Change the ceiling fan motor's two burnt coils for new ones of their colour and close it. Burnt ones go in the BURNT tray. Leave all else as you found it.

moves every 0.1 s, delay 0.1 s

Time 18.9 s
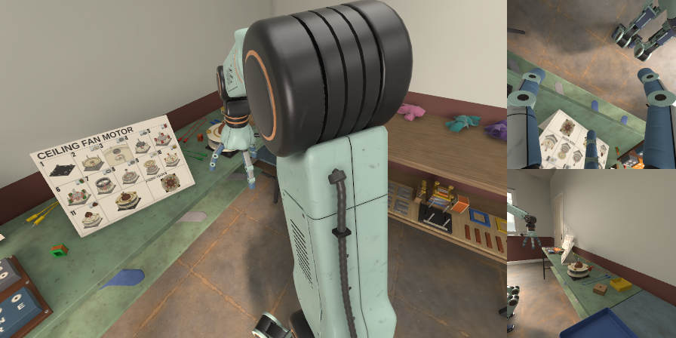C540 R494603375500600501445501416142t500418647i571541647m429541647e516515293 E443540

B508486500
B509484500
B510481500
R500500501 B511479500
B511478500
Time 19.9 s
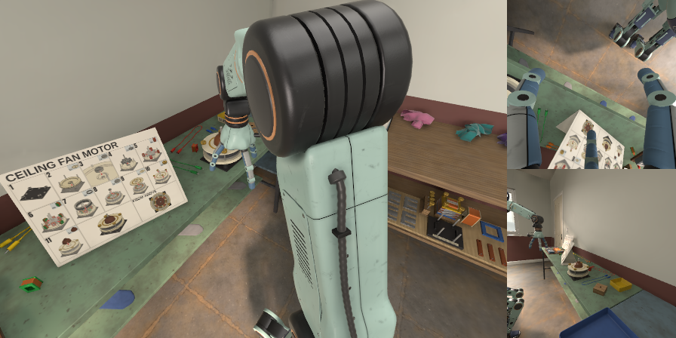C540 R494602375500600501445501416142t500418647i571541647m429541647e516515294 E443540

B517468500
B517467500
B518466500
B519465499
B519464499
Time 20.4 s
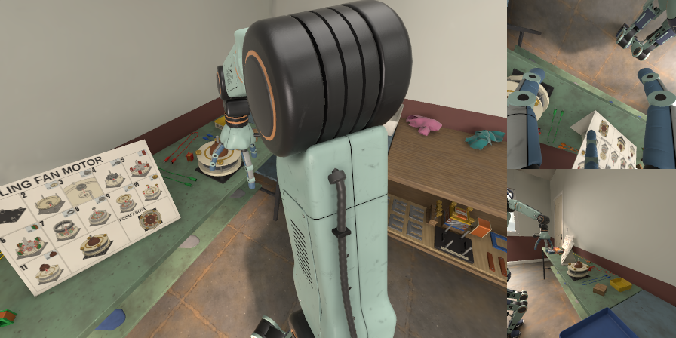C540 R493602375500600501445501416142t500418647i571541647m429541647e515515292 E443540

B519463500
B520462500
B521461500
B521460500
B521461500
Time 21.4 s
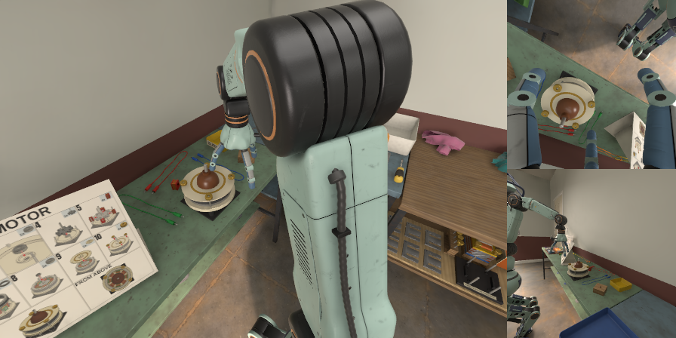C540 R494603375500600501445500416142t500418647i571541647m429541647e515515291 E443540

B521461500
B521461500
B521461500
B520462500
B520462500
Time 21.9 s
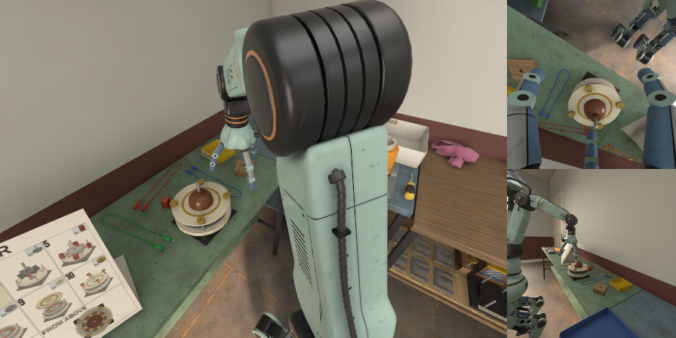C540 R494603375500600501445500416142t500418647i571541647m429541647e515515292 E443540

B519464500
B518465500
B518466499
B518466499
B517468500
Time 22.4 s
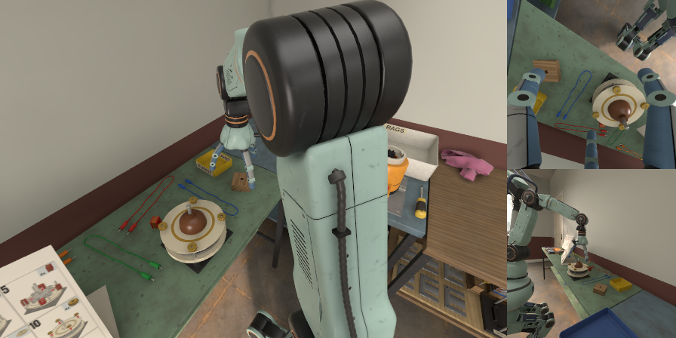C540 R493603375500600501445500416142t500418647i571541647m429541647e515515292 E443540

B516469500
B515471500
B515472500
B514473500
B513475500
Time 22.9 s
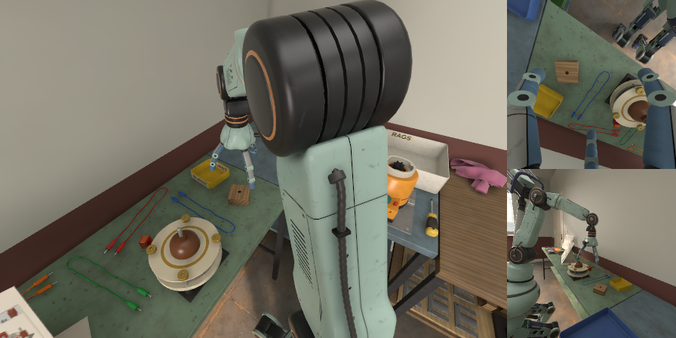C540 R493603375500600501445500416142t500418647i571541647m429541647e516515292 E443540

B512477500
B511479500
B510481500
B510483500
B508485500
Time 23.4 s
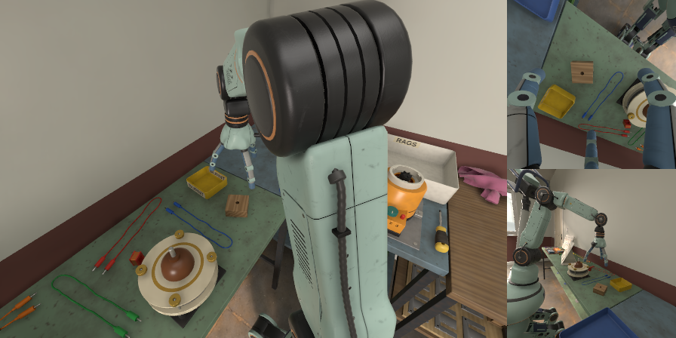C540 R493603375500600501445500416142t500418647i571541647m429541647e516515293 E443540

B507487500
B506489500
B505491500
B504493500
B502495500
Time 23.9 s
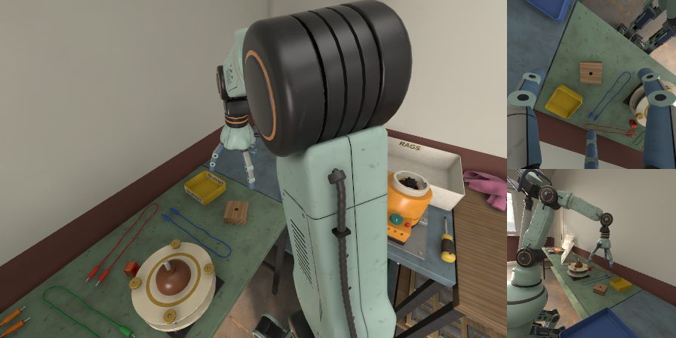C540 R494603375500600501445500416142t500418647i571541647m429541647e516515293 E443540

B501497500
hold
hold
E501500
E514507
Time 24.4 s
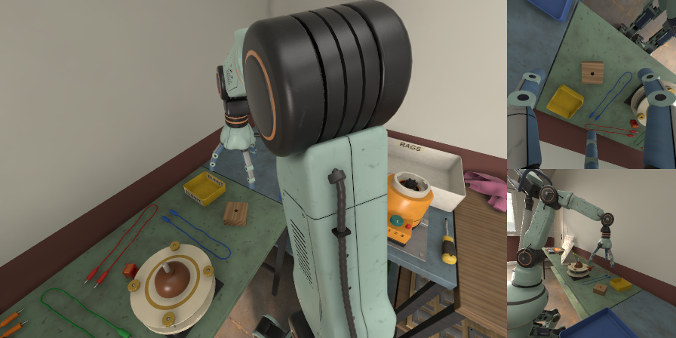C540 R494603375500600501445500416142t500418647i571541647m429541647e516515294 E443540

E541520
E573535
E597545
E602547
E587540
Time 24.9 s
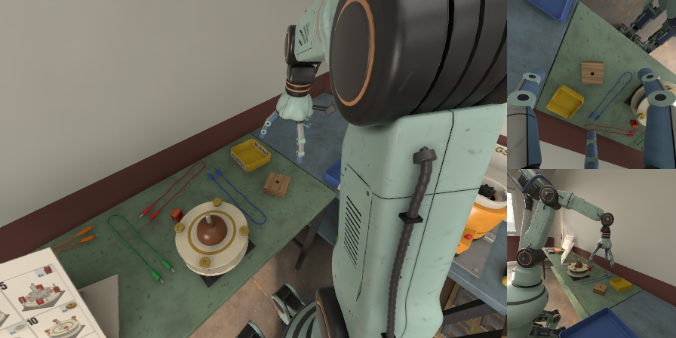C548 R540599372500600501422500438142t500418647i571541647m429541647e536512288 E461548

E556526
hold
hold
hold
hold
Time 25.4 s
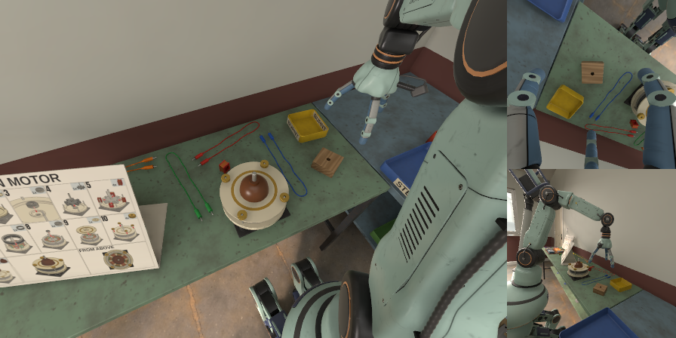C555 R575597360500600501409500460142t500418647i571541647m429541647e550510280 E475555

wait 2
R495500497500502500500t500505500i495497500m505497500
R489499494500506500500t500512500i490494500m510494500
R480498490500510500500i490494500m510494500
R471497485500514500500t500510499i491495499m509495499
R463496481500519500500t500506500i491495500m509495500
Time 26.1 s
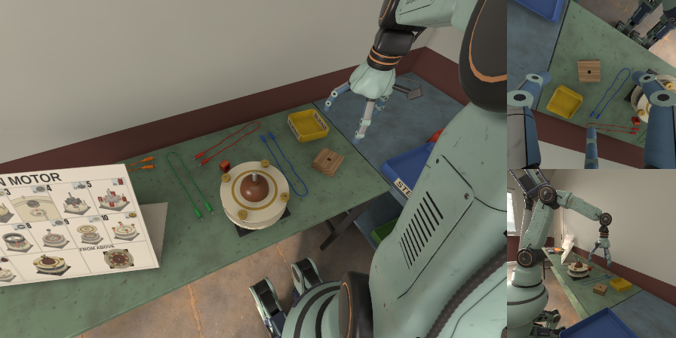C555 R570597357500600501405501468127t500428647i562536647m438536647e548509276 E475555

R457495478500522500500t500505500i490495500m510495500
R454495476499523500500t500505500i490494500m510494500
R454496476499523501500t500507500i490494500m510494500
R455496477500523501500t500508500i490494500m510494500
R455495477500523501500t500508500i490494500m510494500
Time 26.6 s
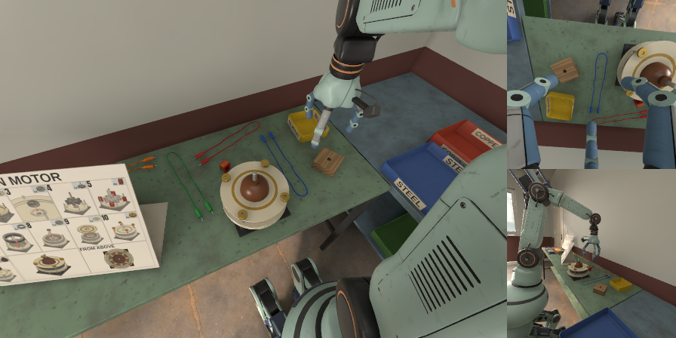C555 R546594346501600501400501508100t500438647i548528647m452528647e545506262 E475555

R454495477499523501500t500508500i490494500m510494500
R454496477499523501500t500508500i490494500m510494500
R454496477499524501500t500509500i489494500m511494500
R455496477500523501500t500510500i489494500m511494500
R460496480500520501500t500512500i495497500m505497500
